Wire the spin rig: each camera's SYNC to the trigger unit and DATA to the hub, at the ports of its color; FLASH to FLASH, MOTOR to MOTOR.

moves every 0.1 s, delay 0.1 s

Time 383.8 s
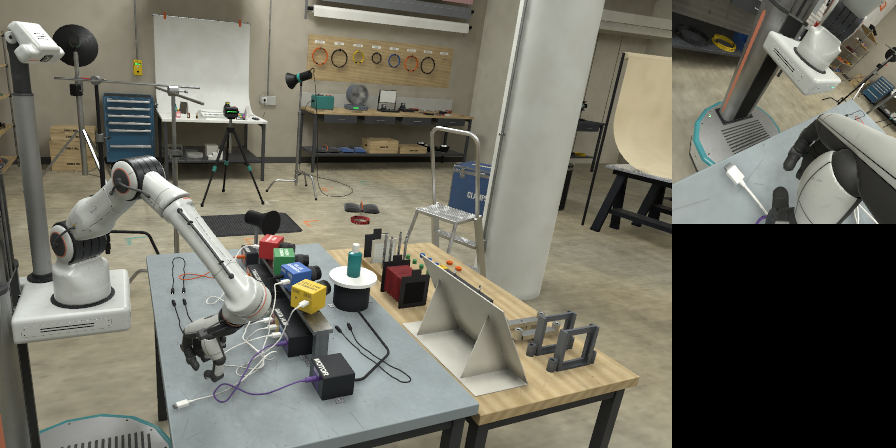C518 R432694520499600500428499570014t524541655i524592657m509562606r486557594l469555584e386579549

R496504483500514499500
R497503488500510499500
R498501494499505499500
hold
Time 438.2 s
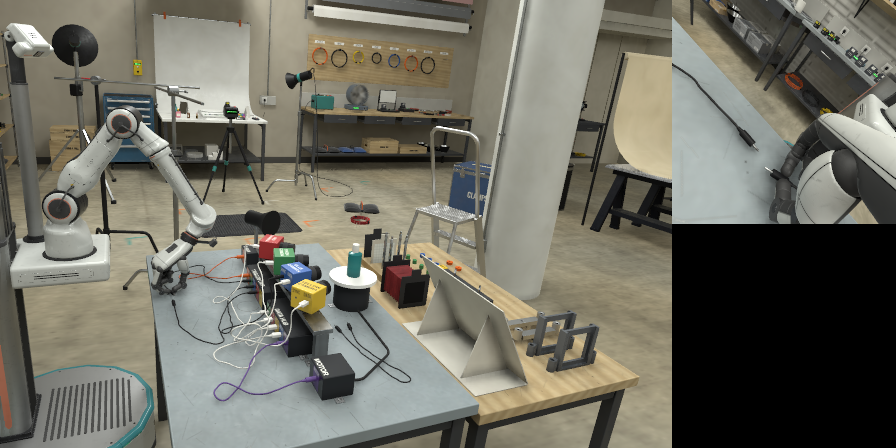C518 R371707657500600500422500437000t525554653i526579656m509562594r486559584l469558576e331562673

R507474499500496500500m500501497r499501497l500500498
R517471499499492501500t504524487i505477485r499501497l500501497
R529470500498487502500m500501497
R537471500497484502500r500502498
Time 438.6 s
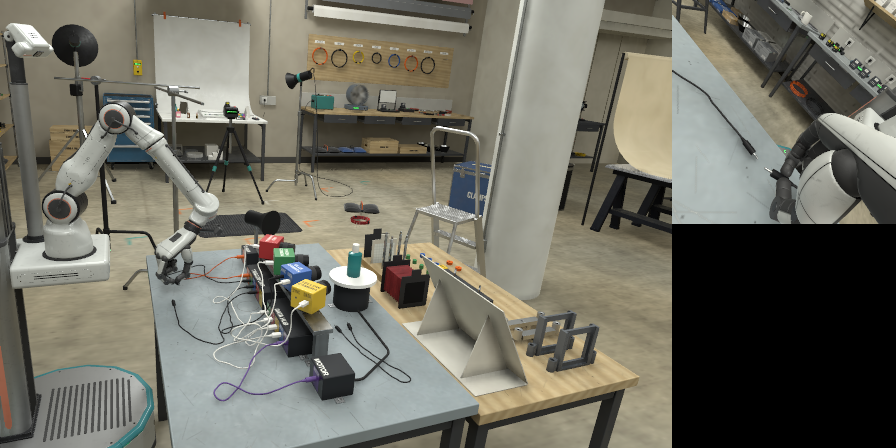C518 R378695657499600499430499428000t525554654i526579656m510563590r485560580l469559573e326559673

R540474500497482502500
R539478500497482502500
R540480500496482501500
R539483499496482500500
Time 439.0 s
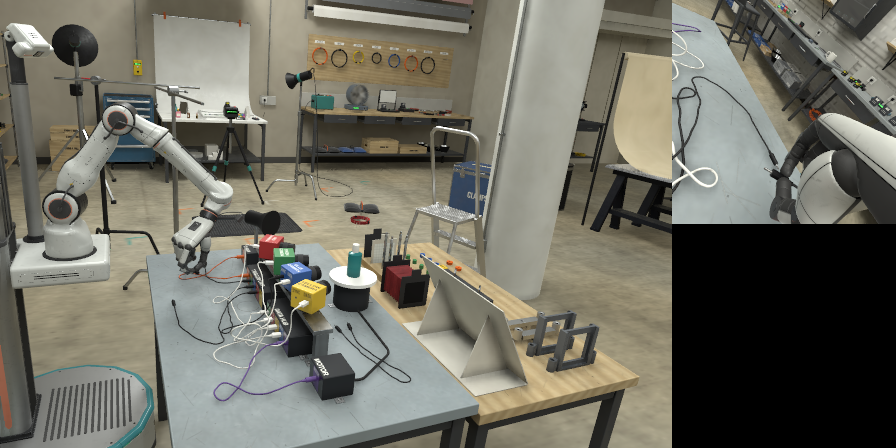C518 R396684656496600494452493413000t525555654i526579656m510564589r486561580l469559572e329561675

R539484499496482500500
R539485500496482500500
R538485500497482500500
R538484500497482499500
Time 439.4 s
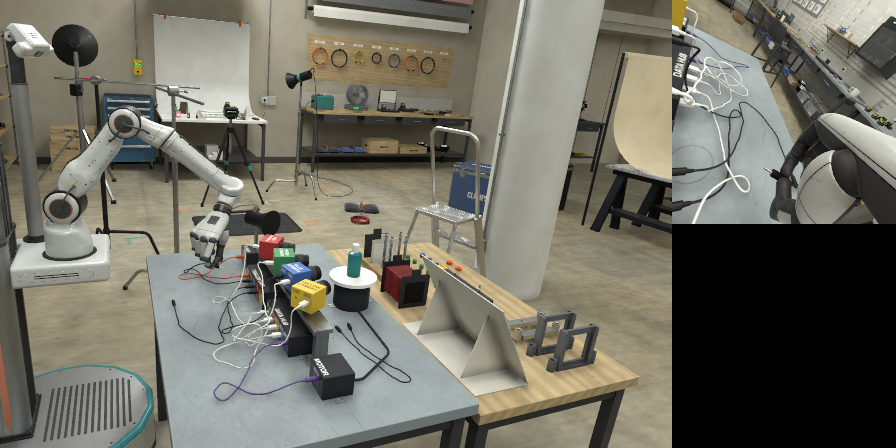C518 R413678655496599489477488403000t525555654i526579656m510564589r486561580l469559572e332563677

R538483499497482499500
R538482500496482499500
R538480499496482498500
R536484501497485498500
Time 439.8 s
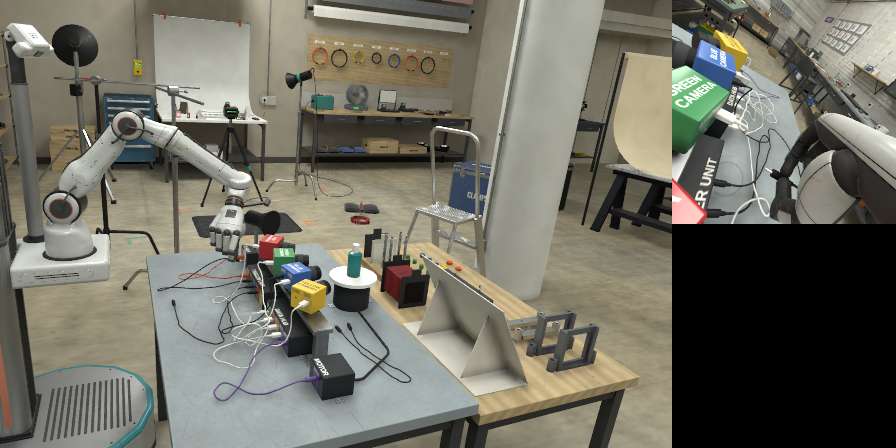C518 R430670654500599483504483402000t525555654i526579656m510564589r486561580l469559572e334565678

R535492502498489498500
R533499503499493499500
R526504503
R516504503
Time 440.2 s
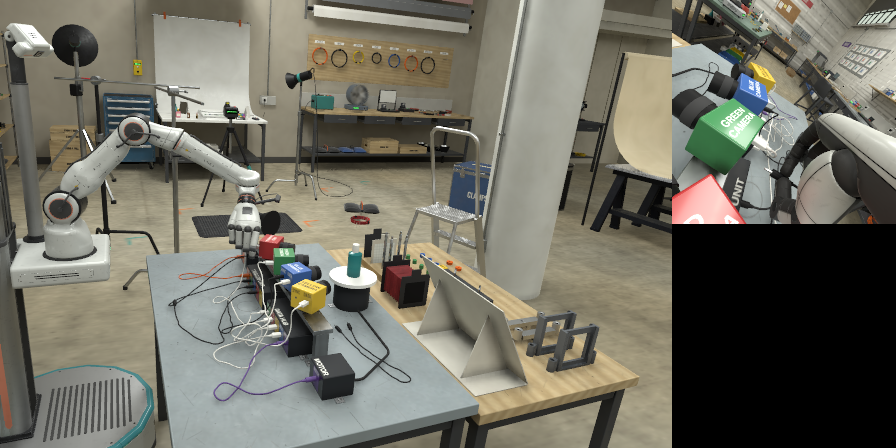C518 R444669654501598481515481403000t525555654i526579656m510564589r486561580l469559572e340570678

R506502501
hold
R499499500
hold
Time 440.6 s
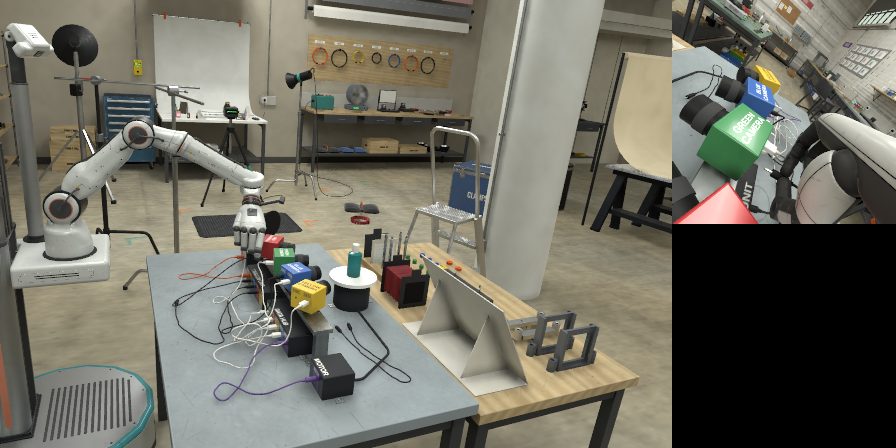C518 R446669654502598481515481403000t525555654i526579656m510564589r486561580l469559572e342571679

R501500500500500498500
R503500500501501497500
R505499501501502496500
R506500502501502496500
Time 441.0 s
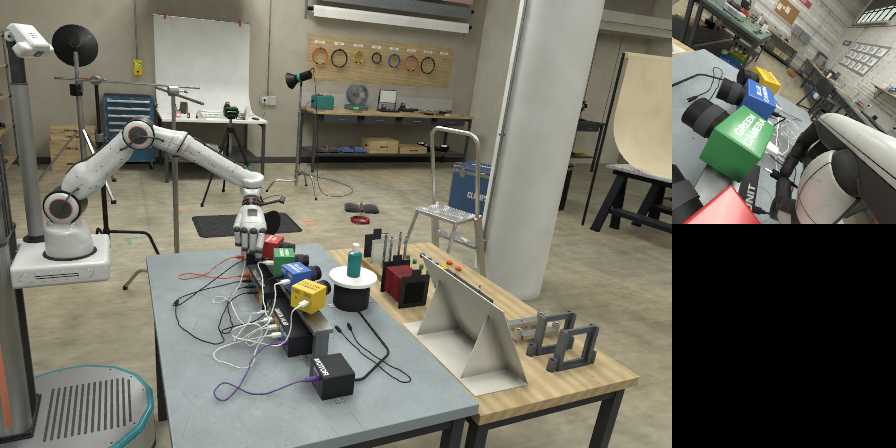C518 R448669655506598482512481403000t525555654i526579656m510564589r486561580l469559572e342572679

R507500502500502497500
R508499501500501498500
R508499501t504523488i505476484
R507499501500500498500
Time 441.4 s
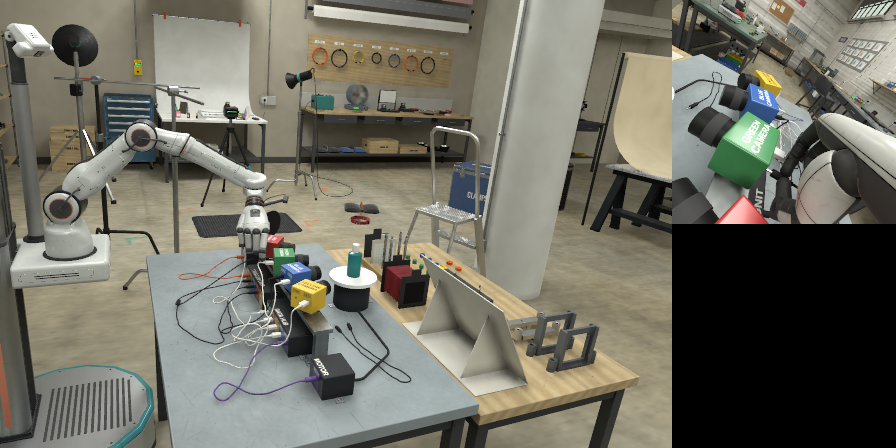C518 R452670655509598482510481402000t525555654i526579656m510564589r486561580l469559572e344574679

R505499502500499498500
R505498502501499497500
R504499501501499496500
R504499501501499496500
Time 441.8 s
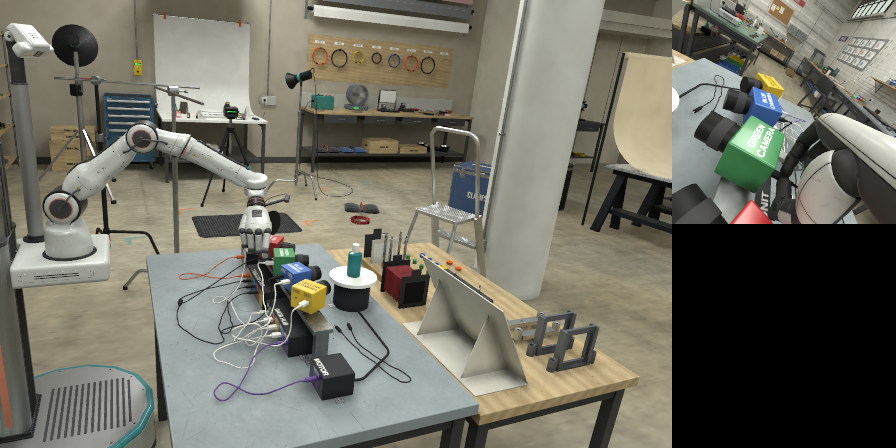C518 R454670656513598483510481402000t524555654i526579656m510564589r486561580l469559572e344574679

R505498502500499497500
R506498503500499497500
R506498503500499497500
R505498502501499496500
